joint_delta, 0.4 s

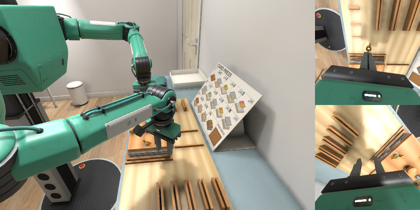R joints 61 52 -75 97 72 -84 -6, 588 -311 923, 0 0 -100, -77 64 0, 38. L joints 82 20 -104 99 -101 75 162, 524 19 928, 0 0 -100, 99 -16 0, 2. Torso joints 739. Base. Camera 575 -731 1360, 0 86 -51, 100 -5 -7

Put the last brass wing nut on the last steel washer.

R500500500501499499503500 L498374525417517527503498 B500500500
